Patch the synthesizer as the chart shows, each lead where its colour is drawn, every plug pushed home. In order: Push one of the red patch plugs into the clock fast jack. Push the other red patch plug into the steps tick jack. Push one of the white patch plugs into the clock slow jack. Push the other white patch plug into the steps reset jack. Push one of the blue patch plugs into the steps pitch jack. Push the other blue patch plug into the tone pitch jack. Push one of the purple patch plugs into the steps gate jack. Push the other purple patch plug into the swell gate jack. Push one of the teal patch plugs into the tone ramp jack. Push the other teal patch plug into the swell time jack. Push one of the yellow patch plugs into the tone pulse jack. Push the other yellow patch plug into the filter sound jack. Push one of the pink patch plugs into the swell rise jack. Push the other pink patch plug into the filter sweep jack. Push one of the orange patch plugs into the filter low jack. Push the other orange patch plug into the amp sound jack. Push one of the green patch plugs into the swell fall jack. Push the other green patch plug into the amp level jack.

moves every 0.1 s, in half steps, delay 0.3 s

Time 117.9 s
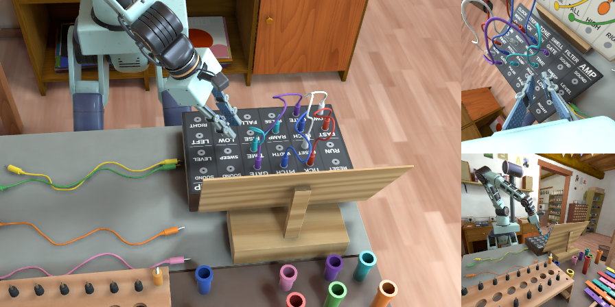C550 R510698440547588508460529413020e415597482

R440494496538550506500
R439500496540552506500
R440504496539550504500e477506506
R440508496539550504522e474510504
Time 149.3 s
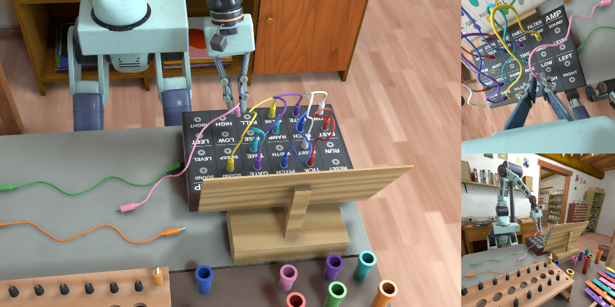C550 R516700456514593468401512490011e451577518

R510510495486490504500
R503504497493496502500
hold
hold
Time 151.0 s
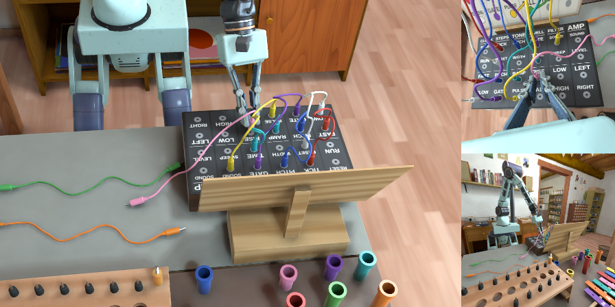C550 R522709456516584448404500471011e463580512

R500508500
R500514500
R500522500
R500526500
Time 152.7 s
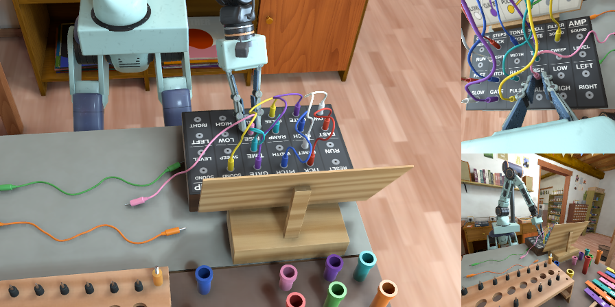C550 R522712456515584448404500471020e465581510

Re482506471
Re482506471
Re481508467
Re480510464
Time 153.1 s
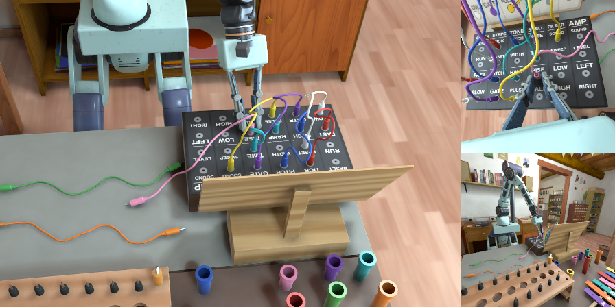C550 R522712456515584449404500471020e463582507

R498502499e478512462
Re477516459
Re474520456
R500500500e474520456
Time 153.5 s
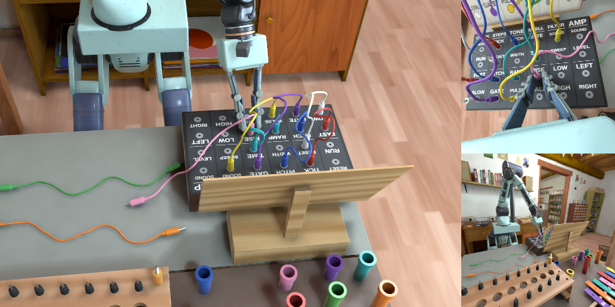C550 R522712456515584449404500471020e459583500

R499494504e480510477
R498486508
R493470517501494504500
R484456524505488510500
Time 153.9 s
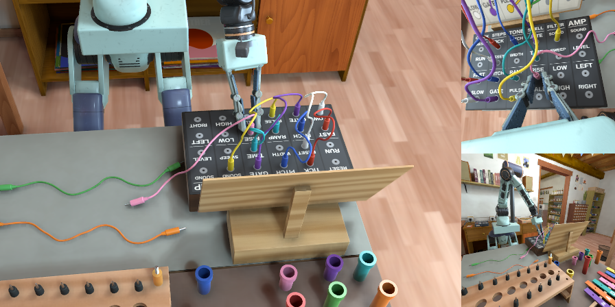C550 R522712456515584449404500471020e453587491

R469452524508480515500e458464573
R458456520509476518500e453470571
R450464514511474520500e451480558
R441478507509470524500e435498513
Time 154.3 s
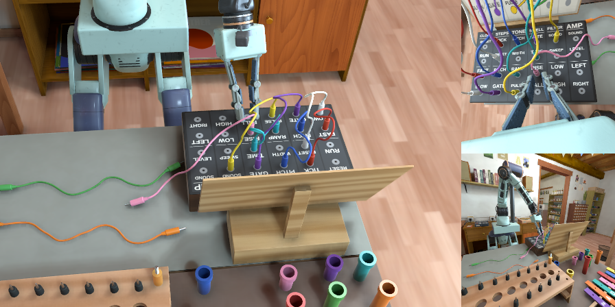C550 R520706459514586451406497467020e449583498

R433486500509468524500e418516473
R424496495511468524500e409526457
R409506489511466526500e408534459
R401516482510462528500e416536466
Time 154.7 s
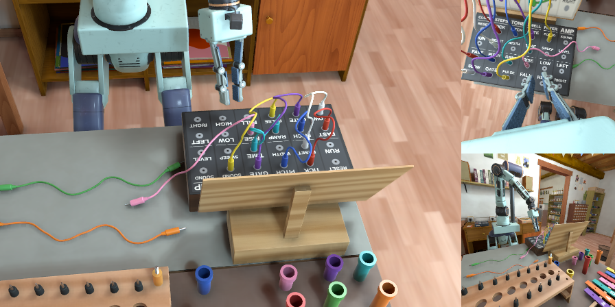C550 R509698462510591459416486448020e437579509

R398524479509460530500e429534472
R407530482508462530500e450530478
R421530484508464530500e467522484
R441522488505472525500e483516486
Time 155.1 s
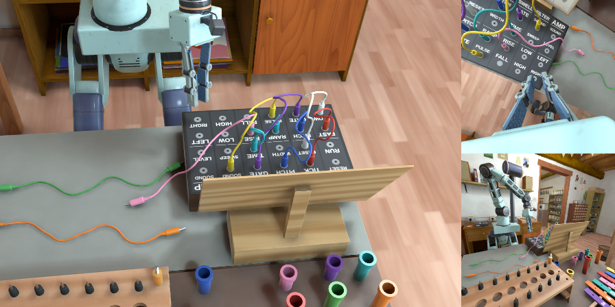C550 R490699460502595468436477427020e417585501

R463514493503482518500e495506490
R478508497503488511500e500502494
hold
hold
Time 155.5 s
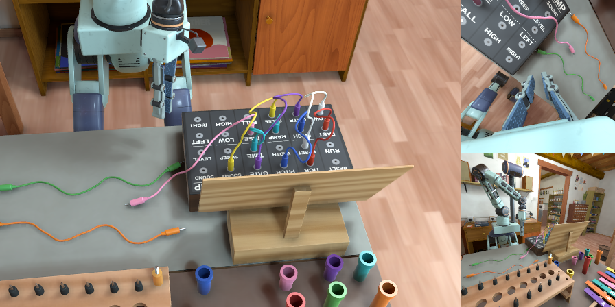C550 R473705457492596472463471412020e408591497

R500500500
hold
R500502494499500502524
R498502485501496504500
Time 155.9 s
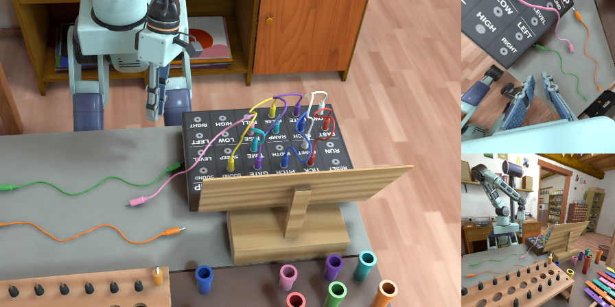C550 R471706456488596473469471409020e408592496

R499502468506492508500
R496502451508488513500
R496506434511482520500
R493508420511478524500e531540428
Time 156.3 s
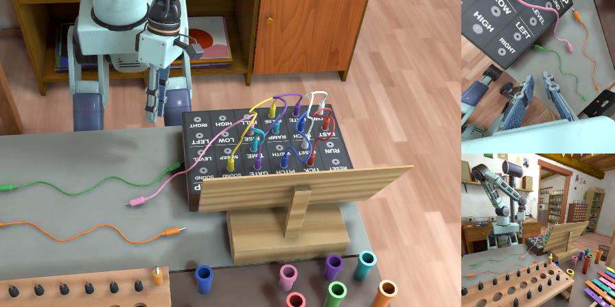C550 R471706455487595473471470409029e409592495

R494512412513476525500e533548422
R491516414513476527500e539550428
R491520415514474529500e549552429
R491524420515472532500e554556433
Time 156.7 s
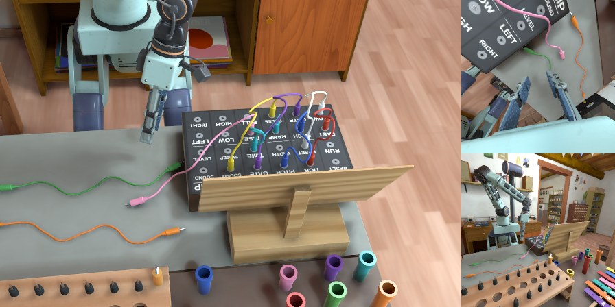C550 R470707441477595479486475404044e414598482

R494524431513472531500e558554443
R496526446514472529500
R499522464511478524500
R500516481505484516500
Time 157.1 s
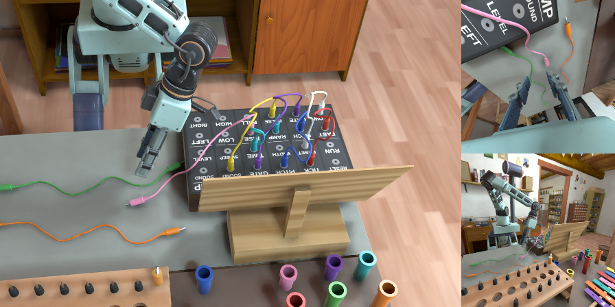C550 R468711423461591485509487401044e423610467

R500508492501490509500
hold
hold
hold
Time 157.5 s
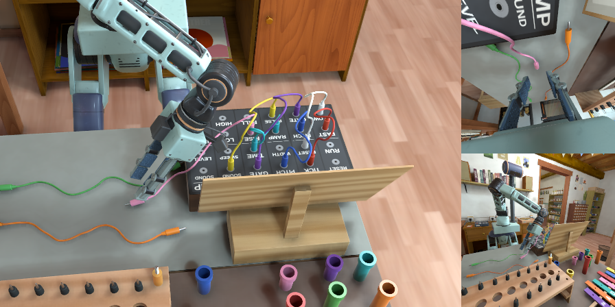C550 R467716414447584485527500404044e434618459

R498504499502504494477
R497510497502506486500
R492518498505510478500
R488524498506512473500
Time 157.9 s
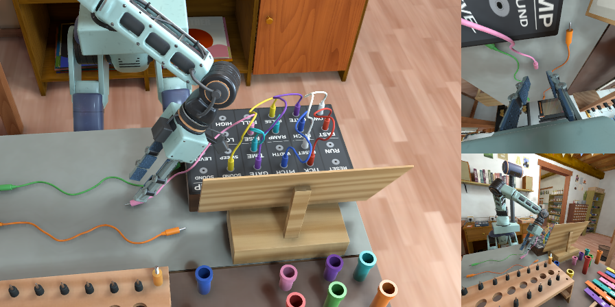C550 R467716414446583484528500404044e434619459

R490528497507512471500e438516504
R494528498505510476500e448520500
R499526497502508486500
R500522500500504494500
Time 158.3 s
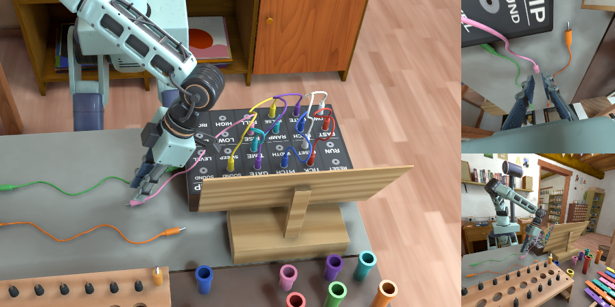C550 R466720413458590491522500402021e426620459

R502514501
R502508501
hold
hold
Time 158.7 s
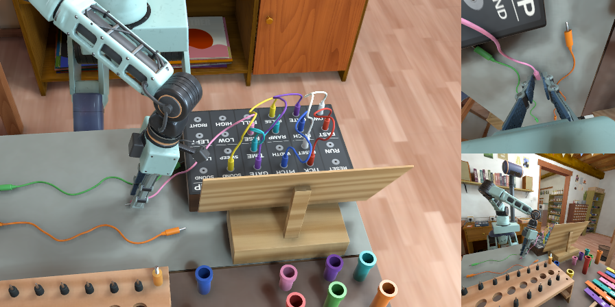C550 R465725413469595495516500401021e419623459

R500500500
hold
R500500500500500500479
hold
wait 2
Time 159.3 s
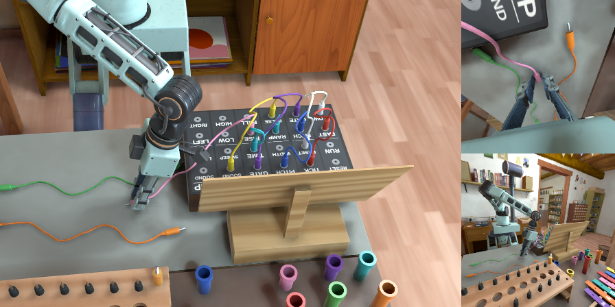C550 R465726413469595495516500401021e419624459

hold
hold
hold
R500492500501500498500
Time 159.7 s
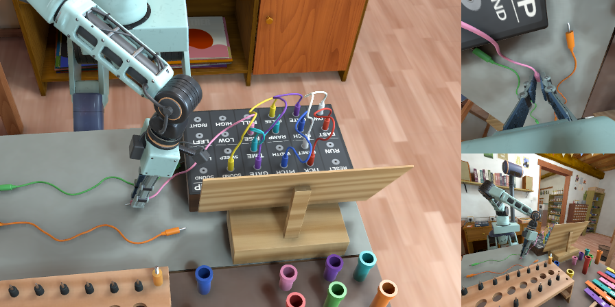C550 R465726413469595495516500401012e419624459

R500480500502500494500
R501460503502502488500
R506444508502504480500e456476533
R514426515501504469500e439476542
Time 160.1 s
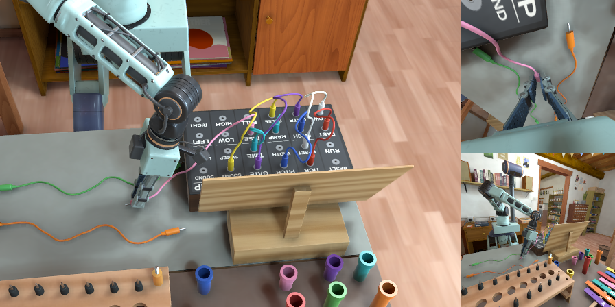C550 R465726413470595495516500401011e419623459

R524420522502506461500e428478549
R539424531503508457500
R553434539505508456500
R563450547505508456500
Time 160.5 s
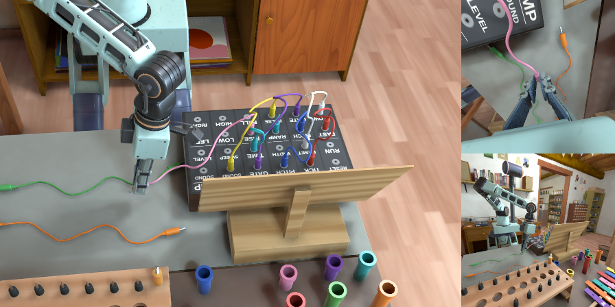C550 R467714415485599496514498401011e410618466

R572464552504508455500e443522528
R580478552502508453500e439540521
R581494550503508449500e441554513
R579512543505506445500
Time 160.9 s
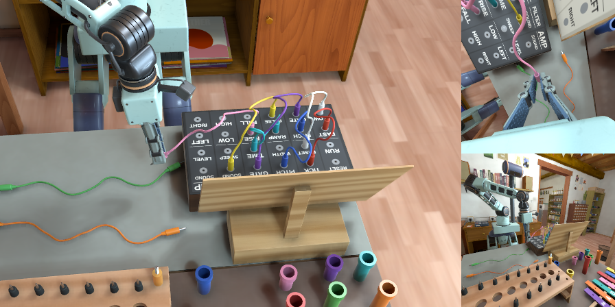C550 R478699423516599498507497400011e396616475

R572524537503506442500
R563532528502506446500
R548534519502506454500
R534528513502504465500
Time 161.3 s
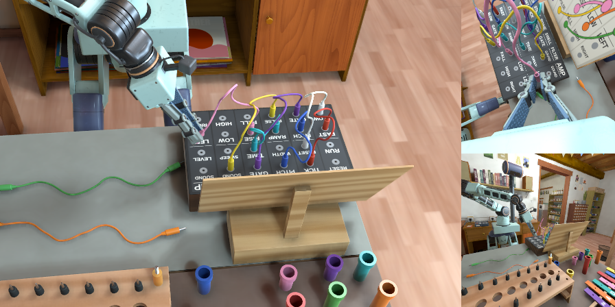C550 R495697434551586498500497400011e384626479

R519520506501502477500
R508510502
hold
R502502501
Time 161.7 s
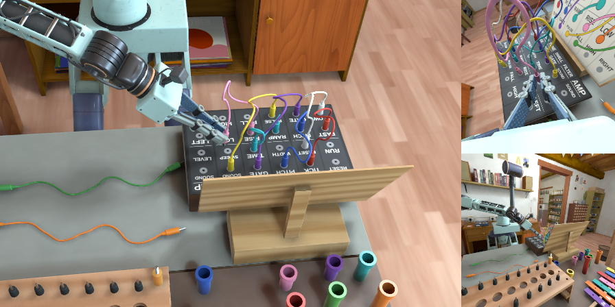C550 R505703438577564496495500400011e374646480

R502502501500500500500
hold
hold
R498504499
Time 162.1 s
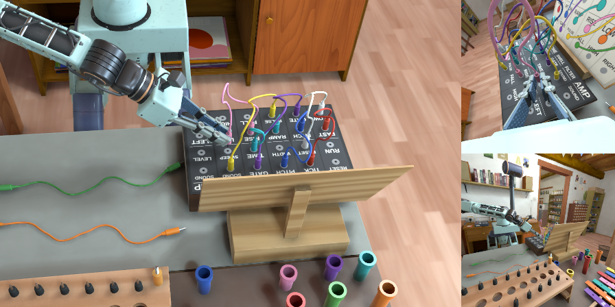C550 R506704438579561496495500400011e373650480

R498510499
R500512500
R500514500
R499512502e498514499
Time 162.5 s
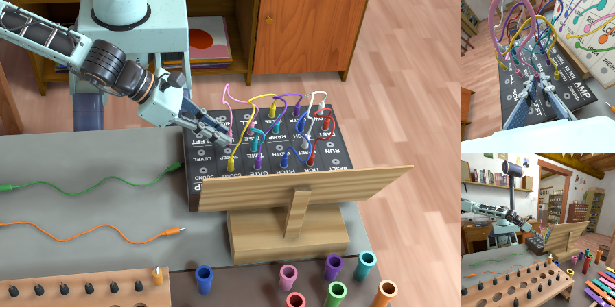C550 R506705438580560496495500400011e373650480

R500510500e498512499
R500508500
R500508500
hold
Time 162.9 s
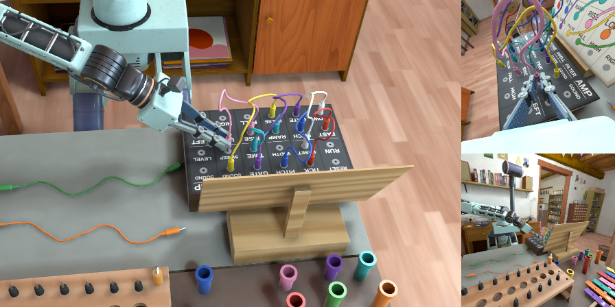C550 R506708438580560496495500400011e373652480

hold
hold
R500506500
R500512500
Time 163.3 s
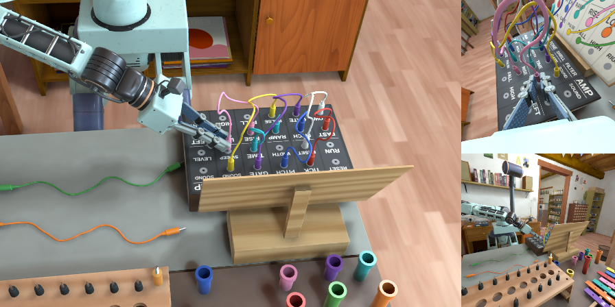C550 R506709438580560496495500400011e373653480

R499520502
R499522502
R499524502
R500526500
hold
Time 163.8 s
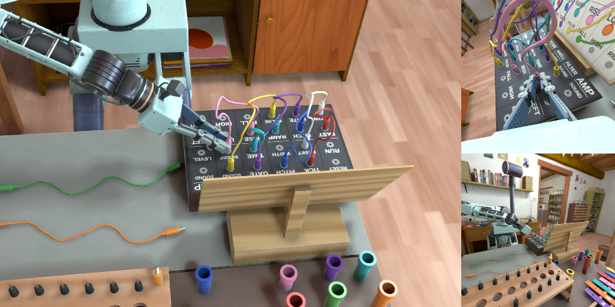C550 R506710438580559495495499400011e373654480

hold
R500510500
R500504500503500505510
R500502500501500504509
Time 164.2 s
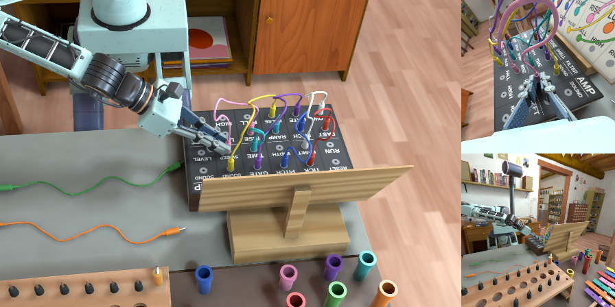C550 R506711438581559495495499400011e373655480

hold
hold
R498498499
R494494500
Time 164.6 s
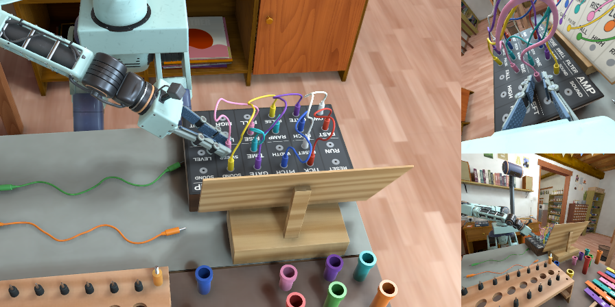C550 R506711438580560495495500400020e373654479

R485490502502500501500
R475482501508504500500
R466474500516510503500
R459470496527518508500
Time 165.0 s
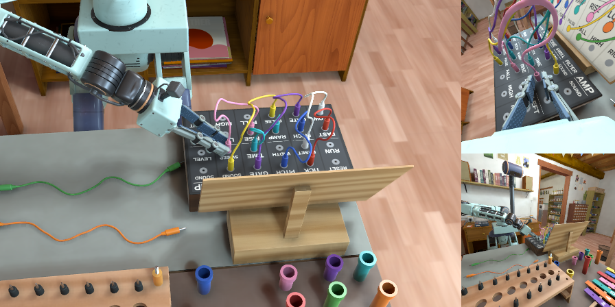C550 R505711438579560495495500400020e373653480

R456470493536526513500
R455472488543532516500e506438514
R459474483546536514500
R461480477548538515500
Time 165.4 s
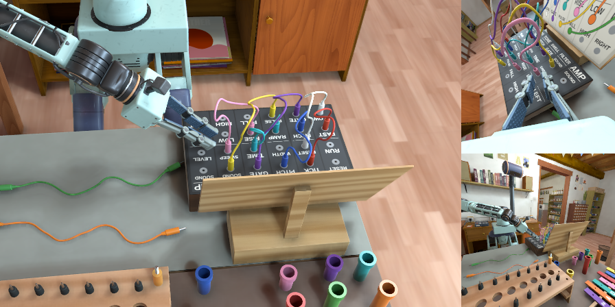C550 R497705438576564497484514402020e370649485

R463482472548538515500
R465484466546540512500
R466486462546542512500
R468492461545542510500
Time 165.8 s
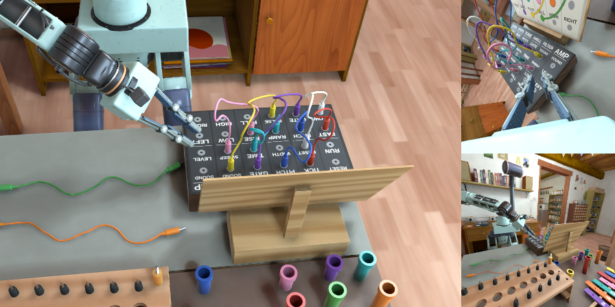C550 R488700434568573501455543421020e373635487

R470494455545542510500e531482476
R471498453545542510500
R475504452546542508522
R480508450546544506500
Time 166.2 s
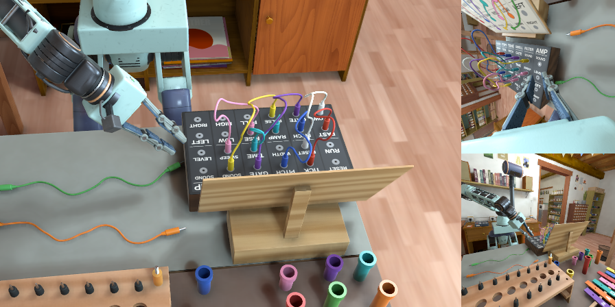C550 R481697425563577508432560458020e379625485

R482512450546544506500
R484516451545542504500
R488520452545542504500e528532458
R491526453547542502500
